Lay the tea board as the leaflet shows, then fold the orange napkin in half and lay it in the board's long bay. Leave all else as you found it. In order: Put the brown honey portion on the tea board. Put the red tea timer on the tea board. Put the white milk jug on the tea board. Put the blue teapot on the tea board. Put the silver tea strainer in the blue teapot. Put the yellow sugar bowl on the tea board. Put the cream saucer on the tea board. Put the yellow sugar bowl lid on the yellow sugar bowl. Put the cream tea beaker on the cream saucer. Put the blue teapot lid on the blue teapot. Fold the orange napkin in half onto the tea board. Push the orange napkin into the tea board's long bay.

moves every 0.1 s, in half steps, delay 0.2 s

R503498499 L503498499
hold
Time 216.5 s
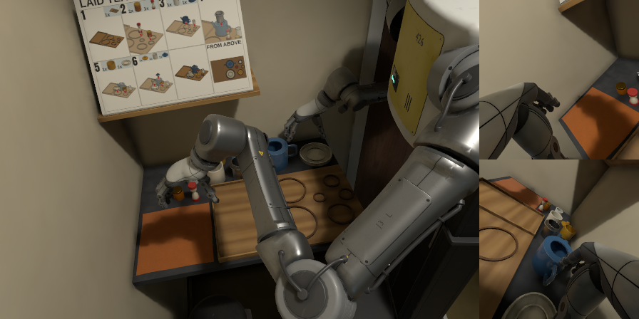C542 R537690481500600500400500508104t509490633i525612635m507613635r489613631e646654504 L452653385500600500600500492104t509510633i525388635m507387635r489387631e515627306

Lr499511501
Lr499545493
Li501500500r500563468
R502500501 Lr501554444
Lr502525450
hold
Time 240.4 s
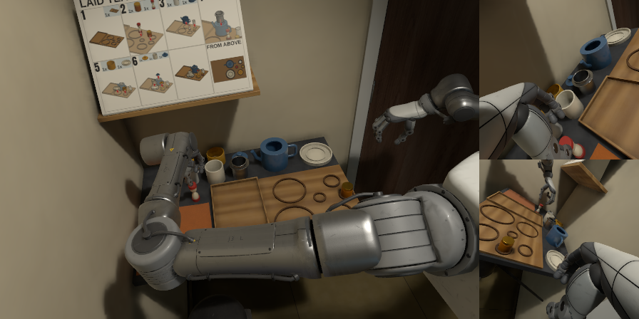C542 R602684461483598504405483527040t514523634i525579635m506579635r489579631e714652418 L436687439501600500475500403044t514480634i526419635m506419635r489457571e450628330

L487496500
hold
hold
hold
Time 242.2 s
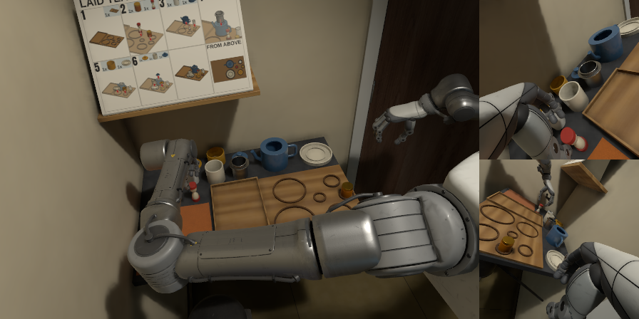C542 R602684461483598504405483527040t514523634i525579635m506579635r489579631e714652418 L438693439500600500480500402044t514480634i526419635m506419635r489457571e450631329

L503512499e501502509
Lt501496500i500504500m500504500e499496508
Lt501497500
Lt500497500r500500499
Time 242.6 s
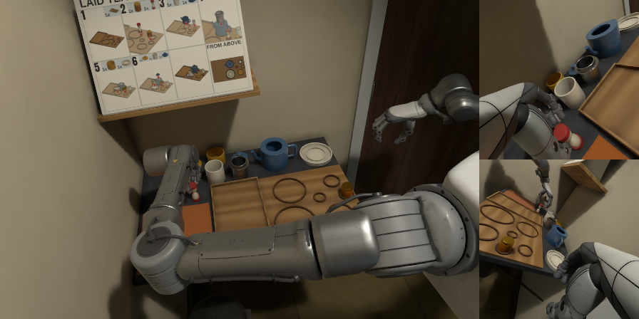C542 R602684461483598504405483527040t514523634i525579635m506579635r489579631e714652418 L438696439500600500480500402037t514476634i526423635m506423635r489457571e451632330

Lt500501500r500499500
Lt500498500i500503500m500503500
Lt501497500i500504500m500504500r500500501
Lm500504500
Lt501497500i500504500m500504500
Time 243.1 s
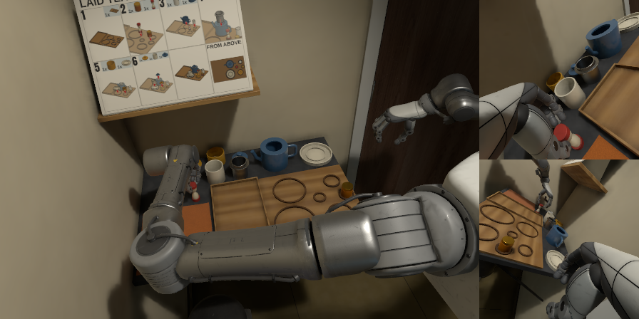C542 R602684461483598504405483527040t514523634i525579635m506579635r489579631e714652418 L438696439500600500480500402030t515473634i526427635m506427635r489456571e451632330

Lt500497500i500504500m500504500
Lt500497500i500504500m500504500
Lt501497500i500504500m500504500
Lt500501500i500504500m500499500
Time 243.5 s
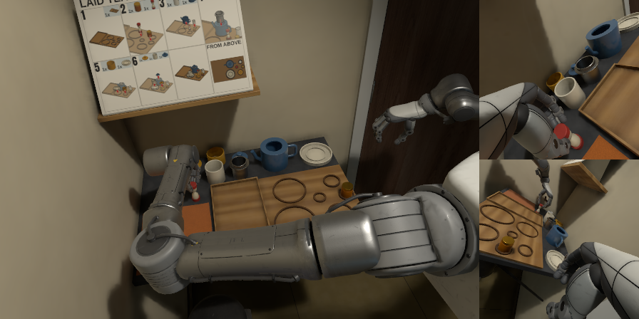C542 R602684461483598504405483527040t514523634i525579635m506579635r489579631e714652418 L438696439500600500480500402023t515470634i526432635m506431635r489457572e451632330

Li500504500
Li500505500
Lt501495499i499500499m500503499r500500499
Lt501491498i499500499m500504499r500500497
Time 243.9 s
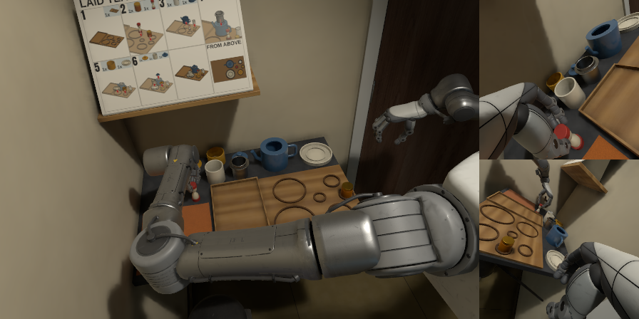C542 R602684461483598504405483527040t514523634i525579635m506579635r489579631e714652418 L438696439500600500480500402023t515472634i526436635m506430635r489457572e451632330

Lt501492499
Lt500494499r500500497
Lt500494499i500503499m500504499r500500497
Lt500493499i499504499r500500497
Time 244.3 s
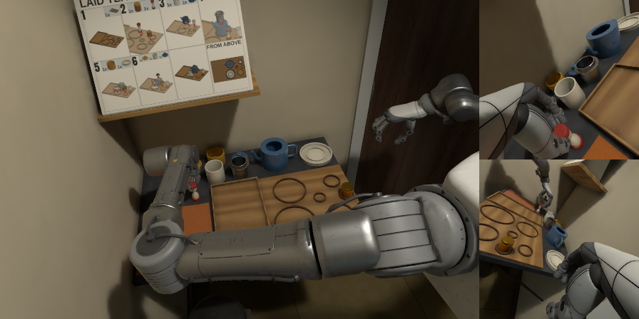C542 R602684461483598504405483527040t514523634i525579635m506579635r489579631e714652418 L438696439500600500480500402021t515469634i525434635m506431635r489457569e451632330

Lt500493498r500500497
Lt500493498r500499497
L503496499t500493498r500499497
L503480499
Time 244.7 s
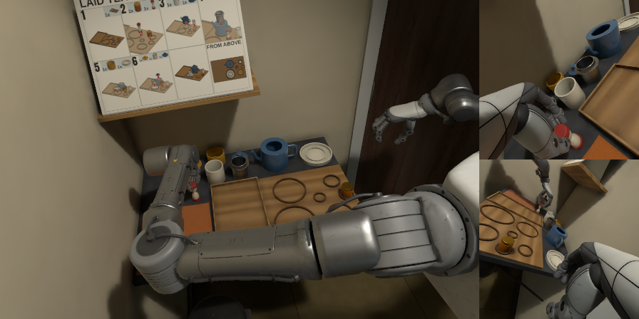C542 R602684461483598504405483527040t514523634i525579635m506579635r489579631e714652418 L438696439500600500480500402020t515469634i525434635m506432635r489456565e451632330

L505460497t500493498r500499498
L518442495500506500500t500493498i500503499m500504498r500499498
L538434493500512500500t500493498r500499498
L568448493500518500500t500493498i500504499m500505498r500499499
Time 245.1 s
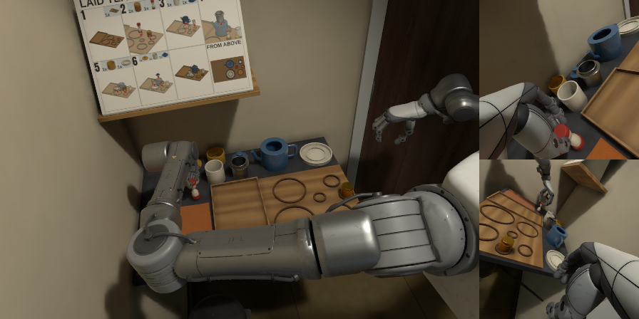C542 R602684461483598504405483527040t514523634i525579635m506579635r489579631e714652418 L440688438500600500477500403020t515469634i525434635m506432635r489455562e450628329

L592468490500524500500t500491498r500499499
L604484490498530499500t500490498i499504499m500506498
L611492490499532497500t500489498
L613494488501532498500t500490498
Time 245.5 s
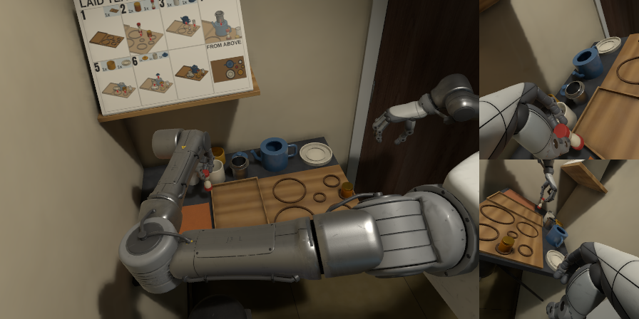C542 R602684461483598504405483527040t514523634i525579635m506579635r489579631e714652418 L457682437499600500462500407020t515469634i526435635m507432635r489454561e449625327

L613494488501532498500t500490498
L613494488498534499500t500490498i499505499
L613494488498534499500t500490498
L613494488501532498500t500490498
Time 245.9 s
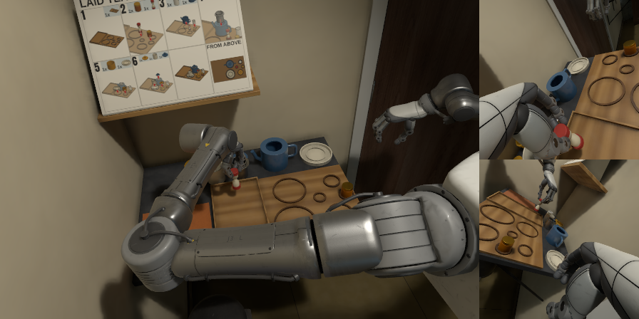C542 R602684461483598504405483527040t514523634i525579635m506579635r489579631e714652418 L481681435499600500441500419020t515469634i525435635m507432635r489454560e449627329

L613492488501532498500t500490497
L614494486501532498500t500489497
L613494488501532498500t500489497
L613494488498532499500t500490497
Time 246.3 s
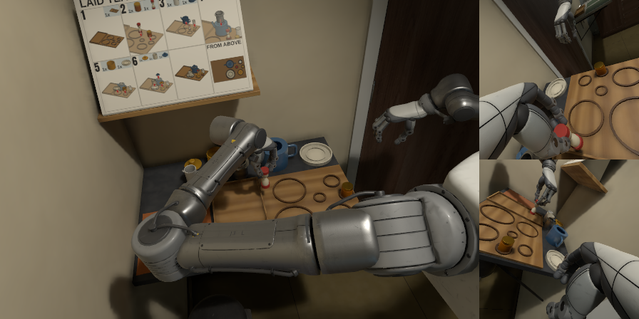C542 R602684461483598504405483527040t514523634i525579635m506579635r489579631e714652418 L505680432499600501423500436019t515469634i525435635m507432635r489454560e451631337

L613494490498532499500t500490497
L609498489501532498500t499490497
L600504488501530498500t499491498i500504499m500505498
L577526489501522498500t499493499i500502499m500504499
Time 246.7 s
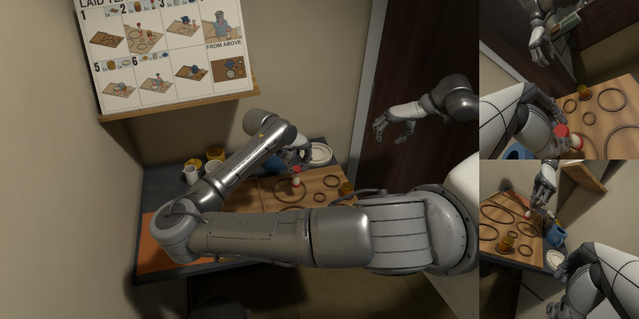C542 R602684461483598504405483527040t514523634i525579635m506579635r489579631e714652418 L529679430499600500410500456019t515469634i525435635m507432635r489454560e456637350

L553544492501514498500t499493499
L527544494500508500500t499493498
L509534497t499493498
L503518499t499493498
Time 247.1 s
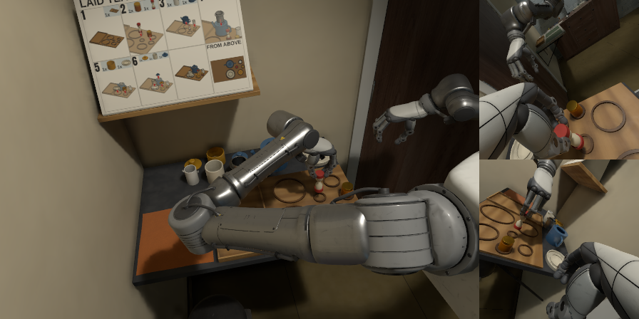C542 R602684461483598504405483527040t514523634i525579635m506579635r489579631e714652418 L542687429499600500405500468020t515469634i526434635m507432635r489454560e462644356

L501504498t499493498m500505498
Lt499493498
Lt499493498
Lt499493498
Lt499493498
L497498495t499493498
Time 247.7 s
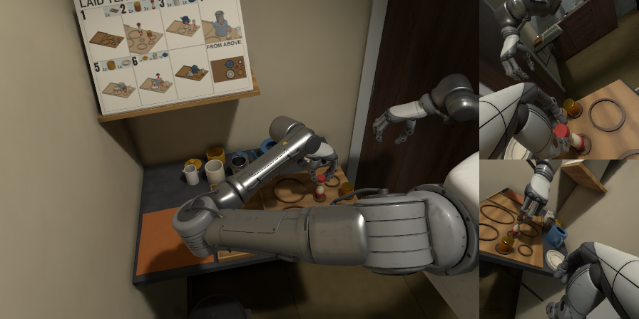C542 R602684461483598504405483527040t514523634i525579635m506579635r489579631e714652418 L542689429500600500405500468020t515469634i526434635m507432635r489454560e462646356

Lt499493499
Lt499493499
Lt499493499
L501500498t499493498
Lt499493498
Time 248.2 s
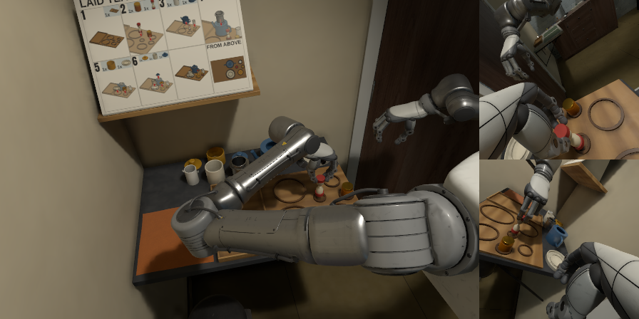C542 R602684461483598504405483527040t514523634i525579635m506579635r489579631e714652418 L541689429500600500405500468020t515469634i526435635m507432635r489454560e462646356

L501500498t499493498
L501504496t499493498
L503510497t499493498
L503516497t499493498
